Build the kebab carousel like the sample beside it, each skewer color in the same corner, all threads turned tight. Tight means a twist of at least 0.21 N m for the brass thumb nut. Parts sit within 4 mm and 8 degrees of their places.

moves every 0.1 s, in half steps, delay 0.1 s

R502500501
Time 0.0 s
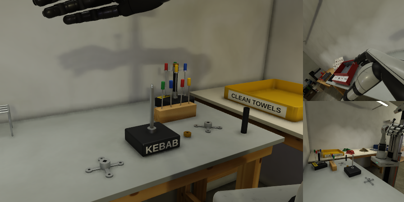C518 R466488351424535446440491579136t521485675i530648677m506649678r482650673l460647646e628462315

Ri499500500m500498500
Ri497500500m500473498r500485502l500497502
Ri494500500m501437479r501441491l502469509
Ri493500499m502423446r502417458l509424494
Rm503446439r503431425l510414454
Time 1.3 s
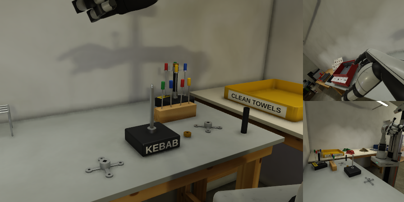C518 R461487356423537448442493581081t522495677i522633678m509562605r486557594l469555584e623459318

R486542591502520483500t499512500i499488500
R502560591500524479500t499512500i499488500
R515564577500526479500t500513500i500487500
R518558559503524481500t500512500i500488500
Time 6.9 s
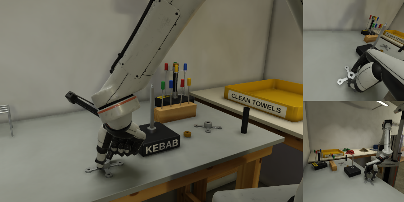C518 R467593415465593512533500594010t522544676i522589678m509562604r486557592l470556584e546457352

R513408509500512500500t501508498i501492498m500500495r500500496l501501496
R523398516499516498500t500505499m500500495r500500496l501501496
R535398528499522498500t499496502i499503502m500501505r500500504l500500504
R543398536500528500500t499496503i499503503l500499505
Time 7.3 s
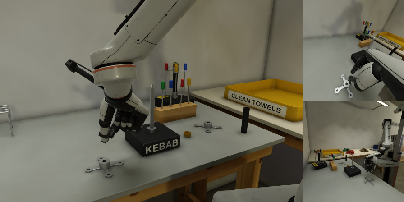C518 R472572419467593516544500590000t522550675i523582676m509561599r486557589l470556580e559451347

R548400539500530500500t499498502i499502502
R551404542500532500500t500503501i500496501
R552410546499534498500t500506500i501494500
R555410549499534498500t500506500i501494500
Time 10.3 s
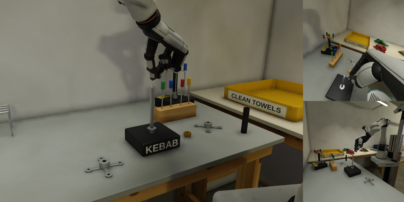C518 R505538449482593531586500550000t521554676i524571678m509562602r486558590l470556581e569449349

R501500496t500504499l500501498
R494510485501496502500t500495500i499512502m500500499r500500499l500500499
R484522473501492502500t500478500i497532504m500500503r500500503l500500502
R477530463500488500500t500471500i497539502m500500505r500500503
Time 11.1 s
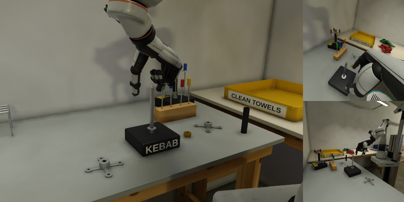C518 R496549437477593529577499563045t521521677i521614679m509562606r486557594l470556584e569449346

R472538458498476501500t500501500i500498499
R472540460499476502500i500499500
R472542460499476502500i500499500
R471542462500476500500
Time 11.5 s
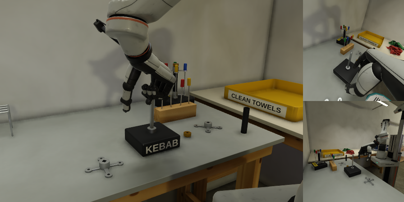C518 R489559428472593524565500576043t521522677i522612678m509562606r486557594l470555585e569449345

R471542464500476500500i500499500
R471546464498476501500i500499500
R472546466499476502500t500501500
R471546469499478502500
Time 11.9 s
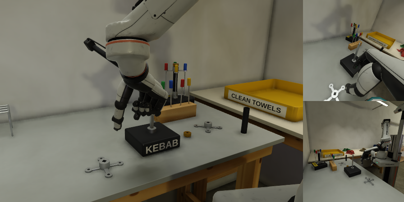C518 R482569419469593519550500587043t521522677i522611678m509562606r486557594l470555585e566449345

R469548471500480500500
R471550477500482500500
R470552483499484502500
R476546490499488502500
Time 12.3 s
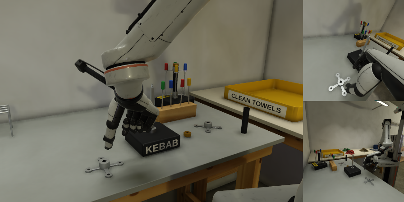C518 R475580414466593514538500593042t521523677i522610678m509562606r486557594l470555585e559451347

R482536497500492500500
R492520500
hold
hold
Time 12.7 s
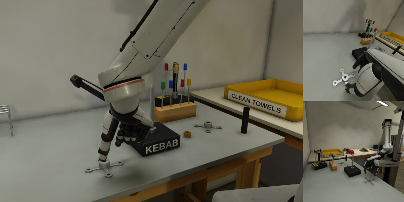C518 R472586413466593513534500594042t521523677i522610678m509562606r486557594l470555585e554453348

hold
hold
R493512504t500505500i499495500
R485526506
R481536507t500505500i500494500
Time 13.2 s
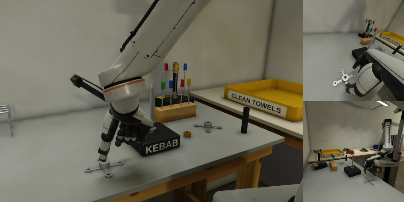C518 R471587414466593512534500594038t521525677i521608678m509562606r486557594l470555585e551454349

R483536507501498502500t500505500i500494500
R487534506i500494500
R490528503t500505500i500494500
R494520502t500504500i500494500
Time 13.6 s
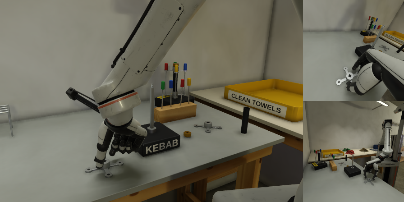C518 R467595415466593512534500594029t521531677i521601678m509562606r486557594l470555585e544458352

R498510501t500504500i500494500
R500504500t500505500i500494500
Rt500505500i500493500
Rt500505500i500493500
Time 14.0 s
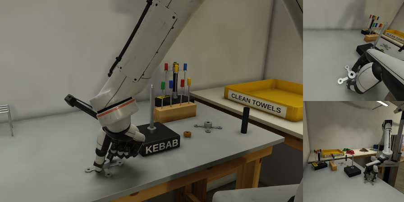C518 R466598415465593512534500594020t521536677i522594679m509562606r486557594l470555585e542459353

Rt500505500i500493500
Rt500505500i501493500
Rt501503499i501495498l500500499
Rt501506498i501492497m500500497r500500497l500501497
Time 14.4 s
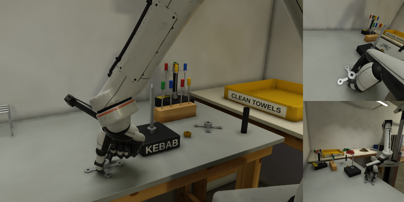C518 R466598415465593512534500594015t521539677i522589679m509562606r486557594l470555585e542459353

Rt501511497i501489496m500499495r500500496l501500496
Ri501490497r500500496l501501496
Rm500500495r500500496l501501496
R502494499m500500495r500500496l501501496
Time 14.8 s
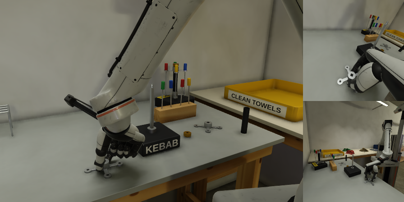C518 R466598415465593512534500594014t522539677i522588678m509561601r486557590l470556580e542459353

R502478499r500501496l501501497
R502456501500502500500m500500496r500501496l500501497
R507428504500506500500m500500496r500501496l500501497
R513406509500510500500
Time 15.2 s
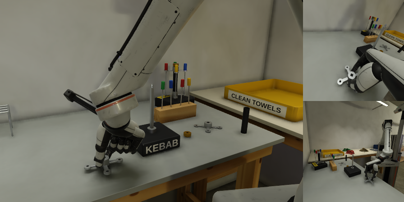C518 R467591416466593513535500594014t521539677i522588678m509562596r486558585l470558576e548456350

R526398518500516500500m500500496r499501496l500501497
R535394528500522500500
R543398534498528499500m500501497r499502498l500501498
R548400539498530499500
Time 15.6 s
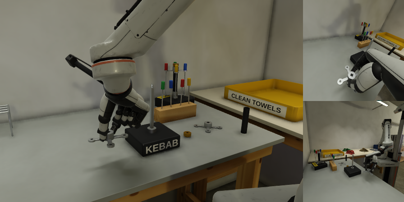C518 R472570421467593518547500588014t521539677i522588678m510562591r486559580l469559573e561451347

R553406541500532500500m500502498r500502499
R554406545502534499500
R556410547499534498500
R559414550499534498500
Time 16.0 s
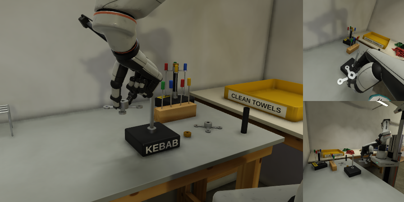C518 R483549430472593524566500575015t521539677i522588678m510564589r486560580l469559572e568449345

R565420555502532499500
R568432558502528499500
R570460559499526498500
R565492555499522498500
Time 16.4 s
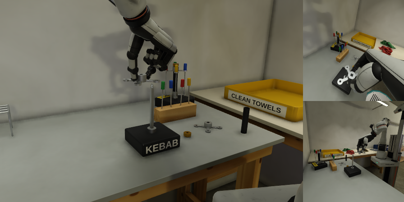C518 R497533442478593529581501558015t521539677i522588678m510564589r486561580l469559572e571449346

R543520536502514499500
R521532515504508499500
R507524502
hold
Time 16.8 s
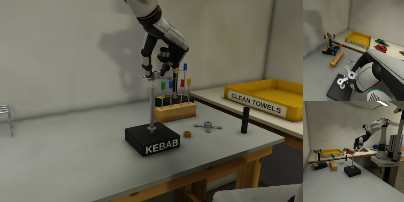C518 R505538449481593531586501551015t521539677i522588678m510564589r486561580l469559572e569449348

R504498499500502500500
hold
hold
R495500518500498500500
